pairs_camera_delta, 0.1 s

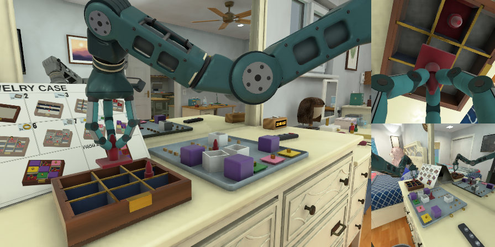R -157 39 453, 2 99 16, 47 13 -87, 11, tips 0 -14 152, 11 6 152, -12 7 152. Base. Camera 238, -2 -99 -15

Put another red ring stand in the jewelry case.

position x=-2 y=-5 z=-23 grip=-11 thumb thumb_x=+0 thumb_y=+9 thumb_z=-4 index index_x=-8 index_y=-8 index_z=-6 middle middle_x=+9 middle_y=-8 middle_z=-5 | base forward=+0 left=+0 turn_left=+0.0
